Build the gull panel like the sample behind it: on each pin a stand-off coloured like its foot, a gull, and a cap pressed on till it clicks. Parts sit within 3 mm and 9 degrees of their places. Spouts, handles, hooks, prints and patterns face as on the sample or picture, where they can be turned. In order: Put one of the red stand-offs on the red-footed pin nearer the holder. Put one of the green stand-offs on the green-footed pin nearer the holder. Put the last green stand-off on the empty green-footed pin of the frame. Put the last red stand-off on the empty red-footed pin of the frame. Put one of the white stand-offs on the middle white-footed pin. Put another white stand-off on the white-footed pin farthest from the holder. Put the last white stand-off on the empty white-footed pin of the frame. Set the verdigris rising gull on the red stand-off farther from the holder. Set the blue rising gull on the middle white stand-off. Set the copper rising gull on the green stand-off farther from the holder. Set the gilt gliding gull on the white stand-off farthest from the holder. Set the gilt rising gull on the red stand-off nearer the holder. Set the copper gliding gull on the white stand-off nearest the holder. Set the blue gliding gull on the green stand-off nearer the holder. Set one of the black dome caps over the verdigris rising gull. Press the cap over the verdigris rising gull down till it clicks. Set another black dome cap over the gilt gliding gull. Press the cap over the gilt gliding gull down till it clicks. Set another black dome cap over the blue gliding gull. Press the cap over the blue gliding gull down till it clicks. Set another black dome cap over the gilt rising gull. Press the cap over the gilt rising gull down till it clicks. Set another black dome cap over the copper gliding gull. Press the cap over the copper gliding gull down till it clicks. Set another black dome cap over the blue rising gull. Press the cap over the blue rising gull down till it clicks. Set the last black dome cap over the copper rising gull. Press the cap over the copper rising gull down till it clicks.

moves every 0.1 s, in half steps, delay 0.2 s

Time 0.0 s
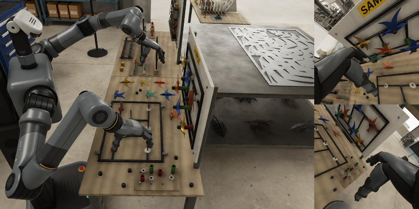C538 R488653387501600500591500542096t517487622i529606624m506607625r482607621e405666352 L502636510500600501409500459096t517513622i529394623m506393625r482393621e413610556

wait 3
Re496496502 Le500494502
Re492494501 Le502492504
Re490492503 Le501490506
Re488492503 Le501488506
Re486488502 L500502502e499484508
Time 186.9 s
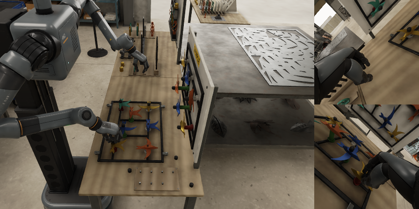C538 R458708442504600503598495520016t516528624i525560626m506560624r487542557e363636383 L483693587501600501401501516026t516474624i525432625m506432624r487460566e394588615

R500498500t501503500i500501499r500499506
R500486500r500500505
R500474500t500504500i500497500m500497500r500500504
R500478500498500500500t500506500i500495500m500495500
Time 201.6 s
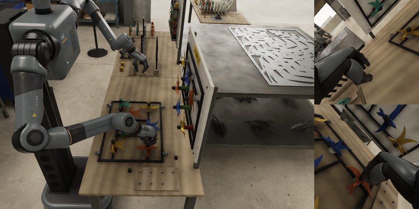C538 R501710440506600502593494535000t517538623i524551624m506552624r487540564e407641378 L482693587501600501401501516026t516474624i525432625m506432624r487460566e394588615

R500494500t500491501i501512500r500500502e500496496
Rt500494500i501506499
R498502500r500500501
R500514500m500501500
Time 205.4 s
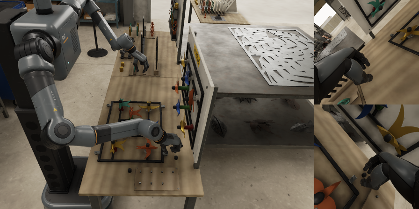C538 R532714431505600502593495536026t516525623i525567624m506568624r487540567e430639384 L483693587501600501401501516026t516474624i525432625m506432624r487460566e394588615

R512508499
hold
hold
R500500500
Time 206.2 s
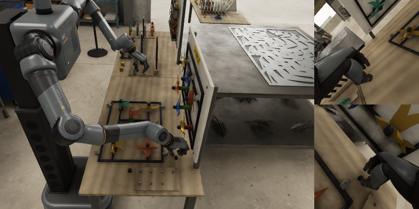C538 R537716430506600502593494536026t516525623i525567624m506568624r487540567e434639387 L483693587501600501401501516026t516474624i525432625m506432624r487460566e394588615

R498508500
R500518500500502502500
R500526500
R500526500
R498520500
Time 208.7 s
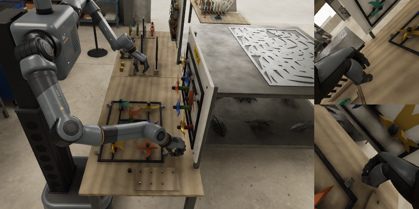C538 R531715432505600502594495535009t516534623i525563624m506558624r487540560e430640385 L483693587501600501401501516026t516474624i525432625m506432624r487460566e394588615

R449472583
R450478589i500494499r500501499
R452482589
R450484589
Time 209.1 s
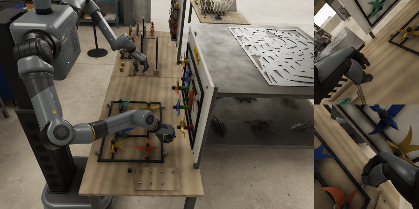C538 R518708452505600502594495535009t516534623i525563625m506558624r487541558e424644386 L483693588501600501401501516026t516474624i525432625m506432624r487460566e394588615

R448488587r500501499
R444494587
R447504581e490528537
R452508571e492524533
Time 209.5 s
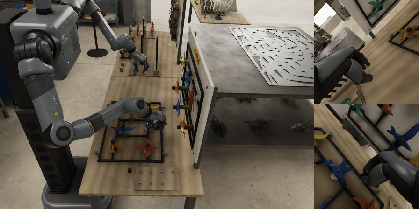C538 R508706468505600502594495535009t516534623i525563625m506558624r487542557e421651394 L483693587501600501401501516026t516474624i525432625m506432624r487460566e394588615

R465508548
R479506530
R491504513
hold
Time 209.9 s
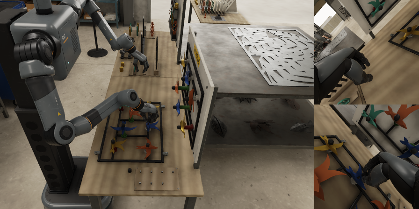C538 R500707480505600502593495535009t516534623i525563625m506558624r487542557e419655400 L483693588501600501401501516026t516474624i525432625m506432624r487460566e394588615

hold
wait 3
R498506498502500502500
R496512496504500504500
R498514496
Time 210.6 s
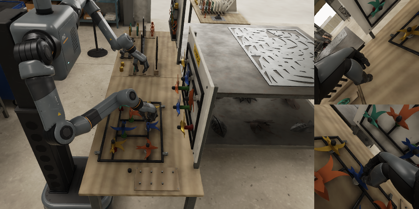C538 R500708480504600503594495535009t516534623i525563625m506558624r487542557e419656400 L483693587501600501401501516026t516474624i525432625m506432624r487460566e394588615

R500514498t500506498i500495498m500498499r500501500
R500514500502500500500t500502500i500498500m500499500r500501500
R498514500t500499500i500501500m500501500r500499500
R498510500i500502500r500499500
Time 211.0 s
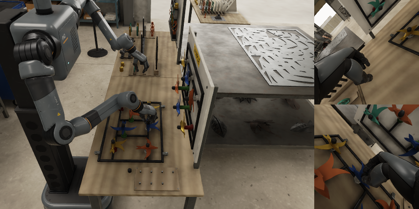C538 R500711479503600504594496535011t516533623i525563625m506558624r486543557e418656400 L483693587501600501401501516026t516474624i525432625m506432624r487460566e394588615

Rt500499500i500502500m500502500
Rt500498500i500503500m500503500
R500500500t500497500m500503500
Rm500503500r500500501
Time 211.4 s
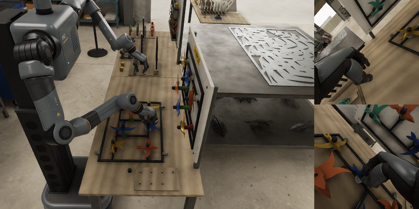C538 R499712480503600504594496535015t516532623i525566625m506561624r487542557e418656400 L483693587501600501401501516026t516474624i525432625m506432624r487460566e394588615

Ri500499500m500503500r500499505
R500498500t501499500r500498506
R500486500t501499500m500502501r500498506
R500474500t501503500i500496500m500498501r500500506
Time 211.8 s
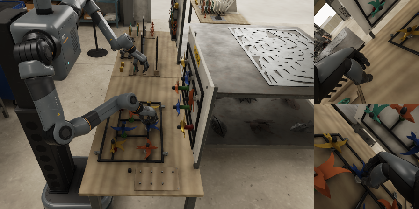C538 R499712480503600504594496535019t517530623i525565625m506564624r487540562e418656400 L483693587501600501401501516026t516474624i525432625m506432624r487460566e394588615

R502476502496500498500t500505500i499494499m500496500
R506486505494500495500i499494500m500495500
R503494506496500496500t500504500i499494500m500495500r500500501
R502500502t500504500i500495500m500495500
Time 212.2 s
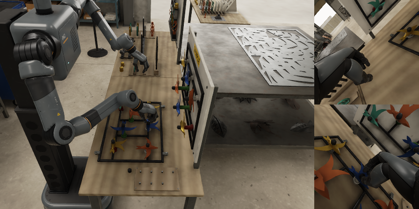C538 R500708480505600502593495535011t517533623i525560625m506561624r487540566e419656400 L483693587501600501401501516026t516474624i525432625m506432624r487460566e394588615

R500506500t500504500i499494500m500495500
R500510498t500504500i499494500m500495500
R500514500t500504500m500495500
R500518500t500504500m500496500
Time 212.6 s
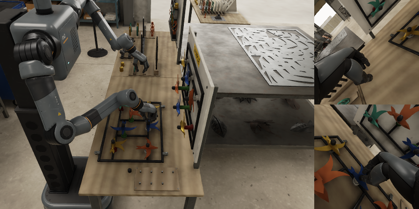C538 R500709480506600501593494535000t517538623i524554625m506555625r487540567e419656401 L483693587501600501401501516026t516474624i525432625m506432624r487460566e394588615

R498522500t500501499i500498499m500499499
R498528498t501506498i500495498m500497498r500500499
Rt501507498i500494498r500500497
R500524498
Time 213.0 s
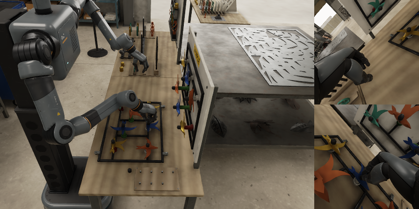C538 R500710480507600502593493535000t516539623i524552625m506553624r487540567e418656401 L482692587501600501401501516026t516474624i525432625m506432624r487460566e394588615

R500512498t501503499i500499500m500500499r500500499
R500500498t501496500i501508501m500506500r500500501
R500494498t501491500i501508499m500510500r500500502
R500494498t500490501i501513501m500510501r500500502
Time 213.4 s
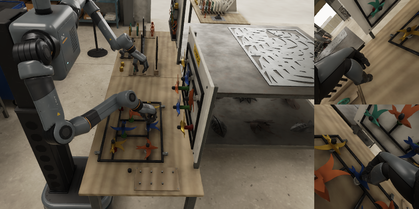C538 R500709480506600502593494535000t516539623i524552625m506554624r487540565e418656401 L483693587501600501401501516026t516474624i525432625m506432624r487460566e394588615

Ri501509499
R498502500t500497500
R500514500i500501499
R500522502t500506500i500497500m500497500
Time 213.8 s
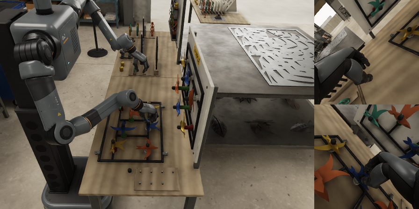C538 R500709480506600501593494535018t517530624i525564624m506564625r487540566e418656401 L483693587501600501401501516026t516474624i525432625m506432624r487460566e394588615

R500518500m500495500
R498510498t500501500i500496500m500495500
R500506496i500496500m500494500
Ri500501500m500494500
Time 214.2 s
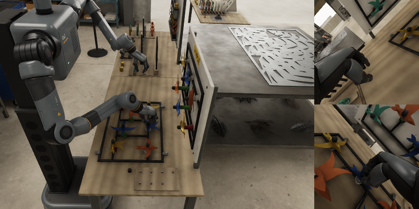C538 R500712480505600502593494535013t516531624i525561625m506559625r487540567e417657402 L483693587501600501401501516026t516474624i525432625m506432624r487460566e394588615

Rt500505499i500499500m500499499
Rt501510498i500498499m500500499r500500499
Rt501511497i500497499m500500498r500500497
R500498500t501509498m500499499
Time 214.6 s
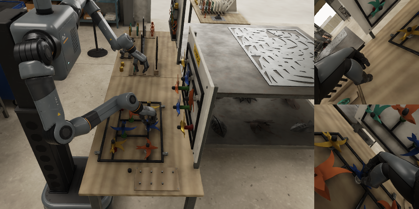C538 R500713480505600502593494535011t517532624i525561625m506557624r487540566e417657402 L483693587501600501401501516026t516474624i525432625m506432624r487460566e394588615

R502496500i500496499m500498499r500500497
Rr500500497
R502496500t501508498r500500497
Rt501510497i500495498m500498499r500500497
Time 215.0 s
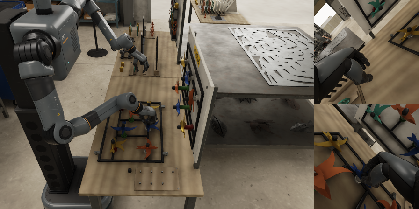C538 R500713480505600501593495535010t517533624i525561625m506557624r487540563e417657401 L483693587501600501401501516026t516474624i525432625m506432624r487460566e394588615

R502496500t501511497r500500497
Rt501512497i500494498
Rt501509498i500496499
R502498500t500503499i500499500m500499500r500500501
R502500500t500499500i500501500m500501500e504496496
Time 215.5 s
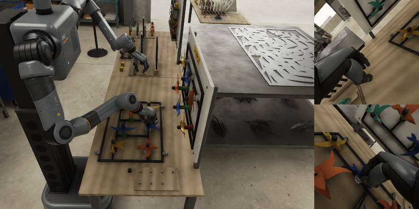C538 R500713480505600501593495535010t517533624i525561625m506557624r487540559e417657401 L483693587501600501401501516026t516474624i525432625m506432624r487460566e394588615

Rt500499500i500501500m500502500
Rt500499500i500502500m500503500
Rt500498499i500503500m500503500
R500498500t500495499i501506500m500508500r500500501
R498484500t500494499m500508500r500500504
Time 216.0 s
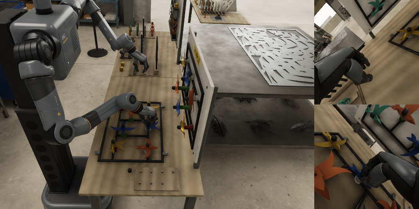C538 R500713480506600502593494535015t516530624i525563625m506559624r487540560e418656401 L483693587501600501401501516026t516474624i525432625m506432624r487460566e394588615

R498468496500498500500t500496500i500503500m500507501r500500505
R493454473500486500500t500499500r500500505
R487446448500470500500
R480446425500456500500r500500502
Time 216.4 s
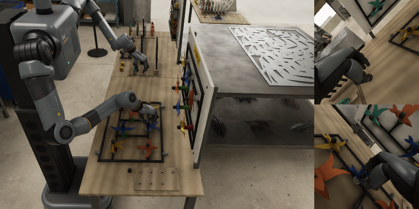C538 R500706478506600502592494539027t516525623i525568625m506568625r487540565e418654397 L483693588501600500401501516026t516474624i525432625m506432624r487460566e394588615

R475454411500448500500e507390382
R474472403500444500500e510368388
R472492404500444500500e514358409
R475506413500448500500e521368438
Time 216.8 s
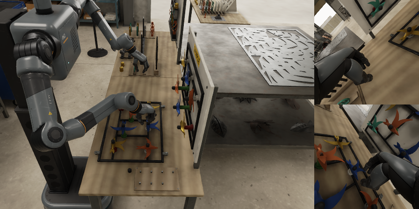C538 R495697463505600503576494565026t516525623i525568625m506568625r487540566e419633374 L483693587501600501401501516026t516474624i525432625m506432624r487460566e394588615

R480516421500454502500e534380463
R482522426500458502500e540396482
R486522426500462500500e527422491
R485520430500464500500e514458498
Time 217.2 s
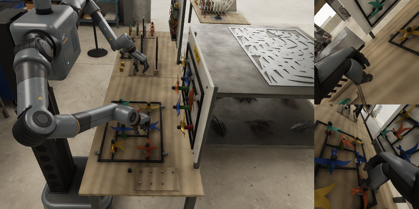C538 R490700443504600504544495590026t516525623i525568625m506568625r487540567e425608365 L483693587501600501401501516026t516474624i525432625m506432624r487460566e394588615

R483522434500462502500e496494498
R480532423500456502500e484522498
R477544413502450500500e490534503
R477550413502450500500
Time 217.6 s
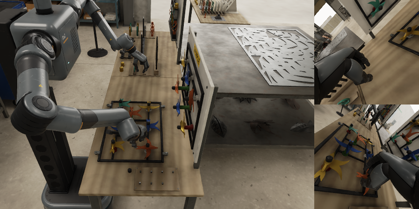C538 R486705427502600504517496598026t516525623i525568625m506568625r487540567e425604364 L483693588501600501401501516026t516474624i525432625m506432624r487460566e394588615

R480552423500454500500
R486540444500468500500
R491524467500480502500
R498510486
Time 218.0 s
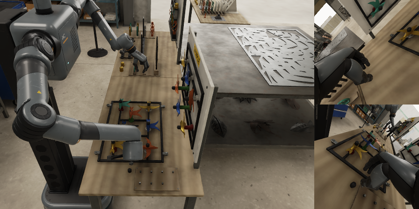C538 R482714412501600506487494599026t516525623i525568625m506568625r487540567e425612366 L483693587501600501401501516026t516474624i525432625m506432624r487460566e394588615

R500504496498498500500
R500500500
hold
hold
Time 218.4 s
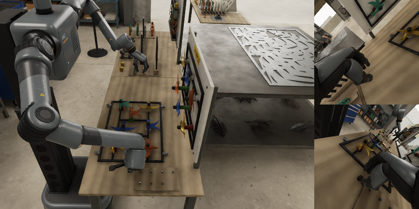C538 R481716409500600505481495598026t516525623i525568625m506568625r487540567e425613366 L483693587501600501401501516026t516474624i525432625m506432624r487460566e394588615

R500502500
R500508500498500502500
R500518500496500504500
R500524500
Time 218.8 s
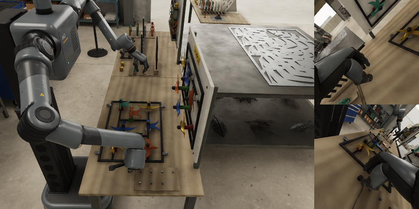C538 R481718409499600504481496598026t516525623i525568625m506568625r487540567e426613366 L483693587501600501401501516026t516474624i525432625m506432624r487460566e394588615

R498526498
R498522500
R500512500t500502500i500498500m500497500
R500506500t500504500i500495500m500495500
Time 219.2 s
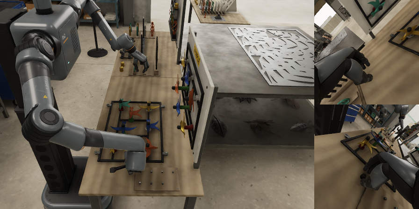C538 R481722409498600503481496598026t516525623i525568625m506568625r487540567e427617368 L483693587501600501401501516026t516474624i525432625m506432624r487460566e394588615

R500504500t500504500m500495500
Rt500504500i500495500m500495500
Rt500504500i500495500m500495500
Rt500504500i500495500m500495500
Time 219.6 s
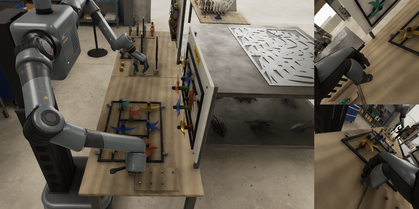C538 R481723409499600503481497598017t516528623i525562625m506562625r487540567e427617368 L483693587501600501401501516026t516474624i525432625m506432624r487460566e394588615

Rt500504500i500495500m500494500
Rt501500500i500499500m500494500
Rm500494500
Rt501504499i500497499m500499499
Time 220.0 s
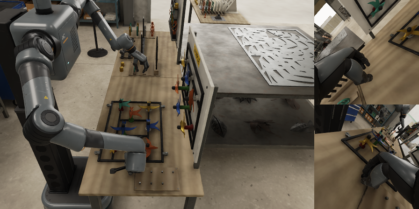C538 R481723409499600503481497598012t516529624i525560625m506556625r487540567e427617368 L483693587501600501401501516026t516474624i525432625m506432624r487460566e394588615

Rt501509498i500495498m500499498r500500499
Rt501513497i499493498m500498498r500500497
Rt501513497m500497498
R498500502r500500497
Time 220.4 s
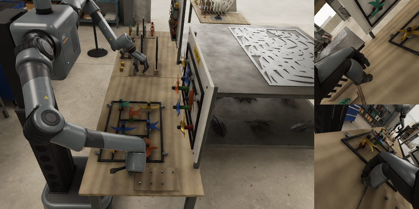C538 R481723409499600503481497598010t517530623i525559625m506555624r487540566e427617368 L483693587501600501401501516026t516474624i525432625m506432624r487460566e394588615

R498488504500502500500t501511497m500496498r500500497
R499474510500504500500r500500497
R498462538500508500500e499472490
R495456566500514500500i499492497r500500497e497466488
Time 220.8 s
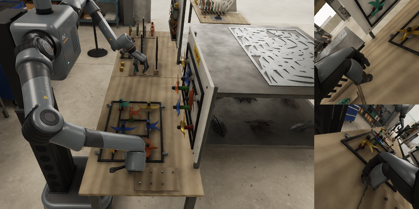C538 R481720410499600503483497598009t516531623i525559625m506555624r487540562e426615367 L483693587501600501401501516026t516474624i525432625m506432624r487460566e394588615

R493452584500520500500e497468490
R492452592500522500500
R492456596500522500500r500501498
R490464597500522500500
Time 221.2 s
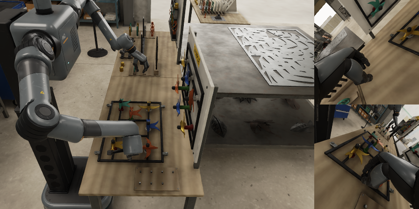C538 R480709429499600503498497600009t516531623i525559625m506555624r487540559e426609365 L483693587501600501401501516026t516474624i525432625m506432624r487460566e394588615

R491468600500522500500
R491472602500524500500m500497499r500501499
R493472602500524500500
R493472604502524500500
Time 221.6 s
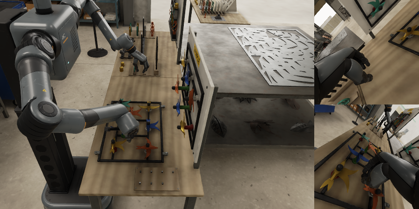C538 R478703451500600502514498599009t516531623i525559625m506555624r487542557e428609366 L483693587501600501401501516026t516474624i525432625m506432624r487460566e394588615

R491476602502526500500
R491482602500526498500
R495488602500526498500
R495496602500526498500
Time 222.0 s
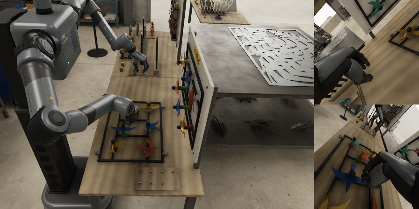C538 R476699471500600503530497596009t516531623i525559625m506555624r487542557e429623372 L483693587501600501401501516026t516474624i525432625m506432624r487460566e394588615

R494504598500524498500
R495508588500520498500
R495508564500514500500
R496506538500510500500
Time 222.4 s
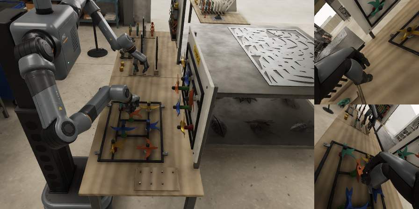C538 R475699492502600503545496589009t516531623i525559625m506555624r487542557e428643387 L483693588501600501401501516026t516474624i525432625m506432624r487460566e394588615

R498502516
hold
hold
hold
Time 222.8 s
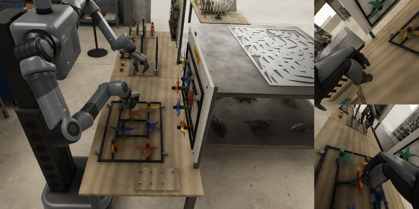C538 R475700497502600503549497587009t516531623i525559625m506555624r487542557e428647392 L483693587501600501401501516026t516474624i525432625m506432624r487460566e394588615

hold
R500508500
R502514500502500502500
R502516500
R502514500t502508498i500495499m500497499r500501500
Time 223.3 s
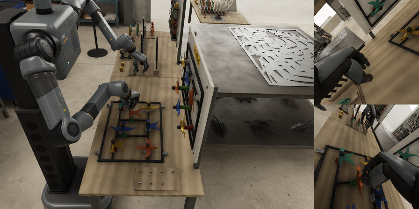C538 R475701497501600503549497587009t516531623i525559625m506555624r487542557e428647392 L483693587501600501401501516026t516474624i525432625m506432624r487460566e394588615

R500514500t501503500i500498500m500499500r500501500
R498512500t500499500i500501500m500501500r500499500
R498508500t500499500m500501500r500499500
R500504500t500498499i500502499m500502499
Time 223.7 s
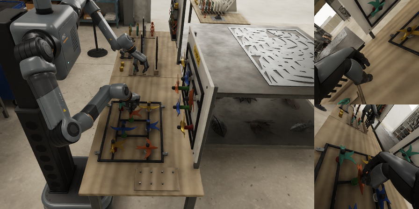C538 R475704497501600504549496587011t516531624i525560625m506555625r486543557e427648393 L483693587501600501401501516026t516474624i525432625m506432624r487460566e394588615

Rt500498500i500502500m500503500
Rt500496500i500504500m500505500
Rt500497500i500504500m500505500r500500501
Rt501500500m500506500r500499505
